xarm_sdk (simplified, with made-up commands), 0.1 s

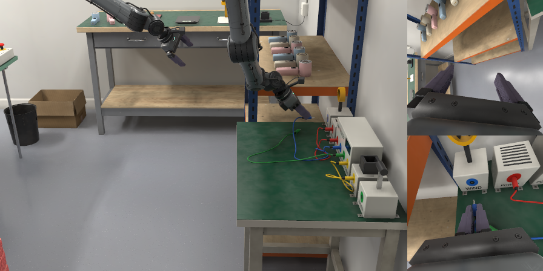R 463 -219 64, 59 -38 -71, -55 -84 -1, 11. L 212 270 258, 71 0 -71, -66 -35 -66, 94. Base. Camera -935 -1464 833, 53 74 -42, 81 -59 -2
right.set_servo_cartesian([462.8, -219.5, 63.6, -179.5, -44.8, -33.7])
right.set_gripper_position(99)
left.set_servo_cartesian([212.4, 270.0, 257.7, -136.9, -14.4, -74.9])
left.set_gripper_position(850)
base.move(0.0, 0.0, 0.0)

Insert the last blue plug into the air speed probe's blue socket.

right.set_servo_cartesian([485.6, -226.8, 60.9, -180.1, -45.2, -38.8])
right.set_gripper_position(0)
left.set_servo_cartesian([212.3, 269.4, 257.5, -137.0, -14.5, -74.9])
